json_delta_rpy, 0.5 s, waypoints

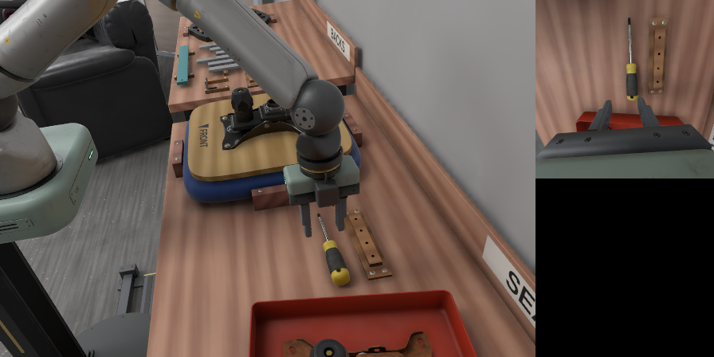R 602 -230 122, 0 0 -100, 100 1 0, 46. Base. Camera 492 -770 624, 4 81 -58, 99 -13 -11

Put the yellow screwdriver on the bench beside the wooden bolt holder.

{"arm": {"position": {"x": -46.2, "y": 19.2, "z": 49.4}, "grip": 1.00}, "base": {"forward": 0.0, "left": -0.2, "turn_left": 0.0}}
